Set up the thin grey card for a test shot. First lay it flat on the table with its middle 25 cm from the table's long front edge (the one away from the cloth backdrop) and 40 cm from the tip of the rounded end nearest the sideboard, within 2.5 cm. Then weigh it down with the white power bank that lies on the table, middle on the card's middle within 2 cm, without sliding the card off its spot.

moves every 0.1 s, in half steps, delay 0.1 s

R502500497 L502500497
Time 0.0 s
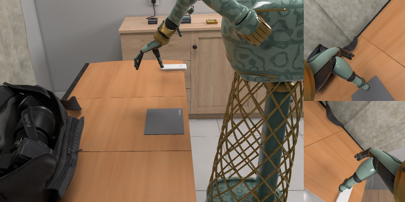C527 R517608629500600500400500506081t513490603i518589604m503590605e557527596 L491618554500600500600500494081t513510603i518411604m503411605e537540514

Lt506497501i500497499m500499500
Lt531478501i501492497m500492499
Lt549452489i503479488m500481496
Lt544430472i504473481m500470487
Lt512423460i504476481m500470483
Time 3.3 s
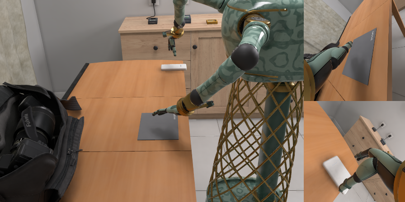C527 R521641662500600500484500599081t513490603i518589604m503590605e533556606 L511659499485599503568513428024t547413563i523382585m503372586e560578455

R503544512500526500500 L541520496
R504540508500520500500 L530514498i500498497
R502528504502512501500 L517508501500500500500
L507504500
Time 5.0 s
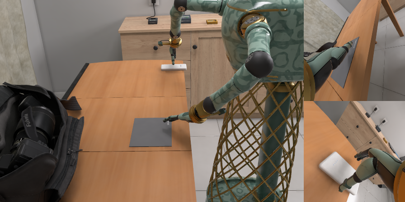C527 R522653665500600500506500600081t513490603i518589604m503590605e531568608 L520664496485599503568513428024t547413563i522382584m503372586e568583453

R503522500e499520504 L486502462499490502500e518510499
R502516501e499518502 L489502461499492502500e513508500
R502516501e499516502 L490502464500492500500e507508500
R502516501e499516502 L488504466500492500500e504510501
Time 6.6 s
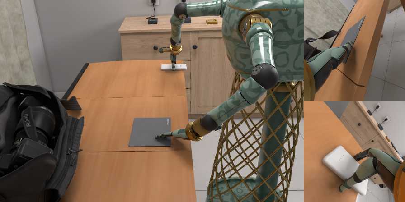C527 R522662665500600500506500600081t513490603i518589604m503590605e530576608 L513672481484599502577514437026t547413563i523379582m504370584e573593455

R502504501t500504501i500494501 Li500500498m501503504
R500504500t500508501i500493501m500495500 Li500501498
Ri500494500m500495500
Rt500506500i500495500m500495500 Li500502499
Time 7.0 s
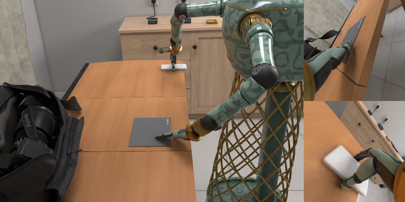C527 R522663665500600500506500600074t513496605i518582606m503584605e530577609 L513672481484599502577514437027t547413563i523378580m504369584e573593455

Rt500504500i500496500m500495500 Li500502500
Rt500499500i500495500m500495500 Li500501500m500504505
Ri500499500m500495500
Ri500501500m500495500 Li500500501m500505506
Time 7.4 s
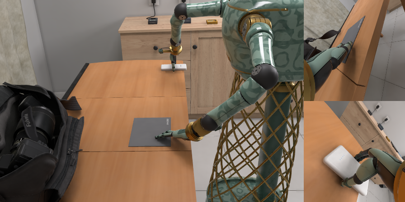C527 R522663665500600501506499600067t513498604i518577605m504578605e530577609 L514672481484599502577514437026t547413563i523380578m504369583e573593455

Rm500495500
Rt500502500i500499500m500499500 Li500500502
Rt500514501i500491500m500497500
Rt501526500i500483500m500493499 Li500501502m500506506
Rt501531498i499481499m500490499
Rm500489499 Li500501502m500507507
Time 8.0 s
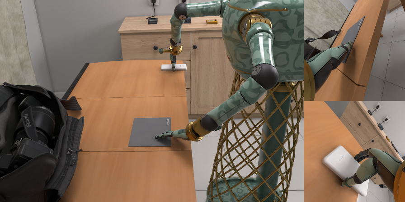C527 R522663665500600500506500600063t513500605i518575605m504576605e530577609 L514672481484599502577514437026t547413563i523379579m504369583e573593455

Rt501530498i499480499m500488499 Li500501502m500508508
Li500502503
R503486500 L505504514
R503466500 L500504536i500502503m501508508
R494458498500494500500 L497504553i500502503m502508508
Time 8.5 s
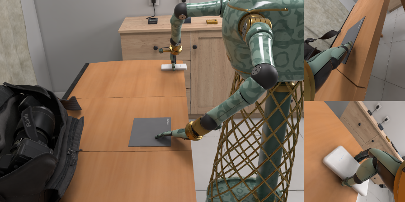C527 R522662665500600500506500600062t513500605i517575606m503575605e530576608 L513671482484599502577514438025t547413563i522380581m503371585e572592455

R485460493500486500500 L495506566m502508508
R479466489498482499500 L493506575i501501501m502508508
R472480484498476499500 L490506585i501500500m503508508
R463492482500470500500 L486508597e435516536
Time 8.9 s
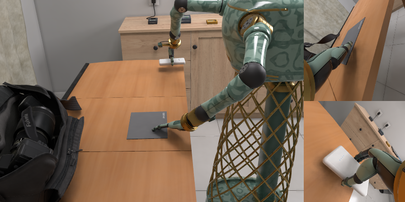C527 R519653663500600500497500600062t513500605i517575606m503575605e531568607 L510671497484599502577514438024t547413563i522381583m502373587e564592457

R460496480500468500500 L485508605
R459498478500468500500 L486508607m504507507
R459500478500466500500 L484506606m504506507
R460500480499466502500 L484506606i500500499
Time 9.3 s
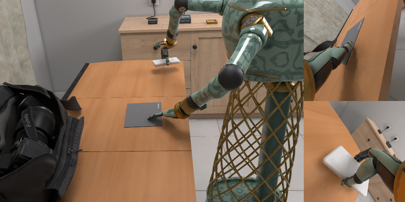C527 R511652659501600500476500597062t513500605i517575606m503575605e530567603 L506671516483599502577514438024t547413563i523380582m502373587e550596466

R460498480499468502500 L483506608m504506506
R460498480500468500500 L484506609m504506506e449520587
R460498480500466500500 L484504609i500501501m504505506e459520592
R460496480499466502500 L484504606m504506507e466514597
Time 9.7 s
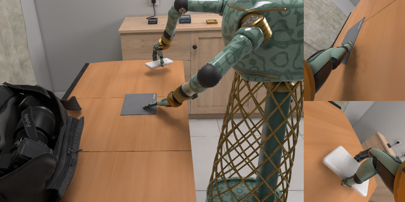C527 R500652654500600500449500586062t513500605i517575606m503575605e530568602 L501671542484599502577514438025t547413563i523380581m503371585e538601482

R460496480499468502500 L484504606e472510602
R461498478500468500500 L482504605i500501502e481506607
R461498478500468500500 L485504599m504507508e492502605
R465498480499470502500 L486504587e503500598
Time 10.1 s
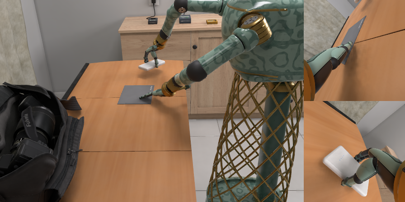C527 R492652650500600500431500573062t513500605i517575606m503575605e530568604 L497672563484599502577514438026t547413563i523379580m503370584e533604503

R472498484499476502500 L490504565m504508508
R481498488500484500500 L496502542
R492496491500492500500 L501504518
Lm504506506
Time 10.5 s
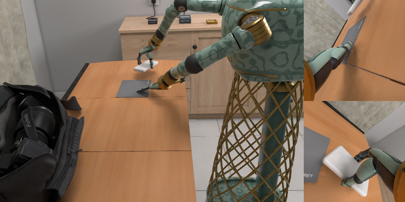C527 R485652646500600500418500557062t513500605i517575606m503575605e531568608 L493671580484599502577514438026t547413563i523379581m504370585e534604519

L505504496m503507507
R504498498 L505504496497502498500m503508507
Li499501501
R504500495500498500500 L505500496
